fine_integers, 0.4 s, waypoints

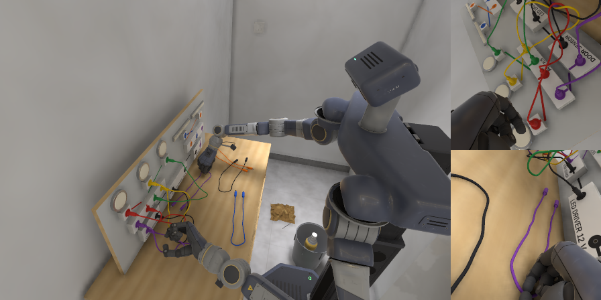R 590 -321 -3, 14 -3 -99, 29 96 1, 0, tips 17 39 107, 19 53 107, 7 43 74, -10 40 66, -21 39 60. L 556 258 235, 96 26 -3, -26 96 0, 11, tips 17 -29 107, 18 -66 108, 6 -43 75, -10 -40 67, -21 -39 60. Base. Camera 302 626 878, 16 -79 -59, -98 -21 2
58952,-32080,-338,4353,29671,-204,0,1727,3855,10660,1905,5261,10739,660,4308,7378,-968,4024,6608,-2137,3880,5977,55619,25784,23545,-2103,15929,2113,1094,1728,-2859,10652,1755,-6565,10775,613,-4340,7459,-995,-4030,6655,-2095,-3915,5993,0,0,0

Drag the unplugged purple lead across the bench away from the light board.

57990,-33628,1324,4353,29691,-259,0,1721,4437,10624,1949,4804,10685,654,4314,7393,-971,4031,6614,-2116,3875,5980,55660,25731,23543,-2098,15932,2118,1094,1732,-2846,10656,1693,-6553,10788,609,-4342,7472,-999,-4031,6664,-2142,-3916,6028,7,-6,-1
